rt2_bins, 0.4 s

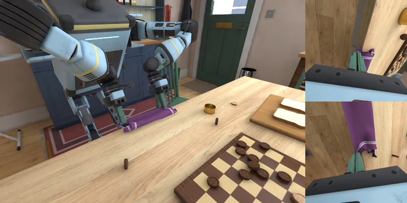R 416 -95 11, 51 -5 -86, 85 -12 51, 2. L 450 126 9, 51 -7 -86, 85 -13 51, 2. Base. Camera 882 -373 388, -63 61 -48, 70 71 -1

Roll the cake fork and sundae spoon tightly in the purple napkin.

0 131 128 118 127 120 128 226 131 128 118 127 120 128 223 128 128 128
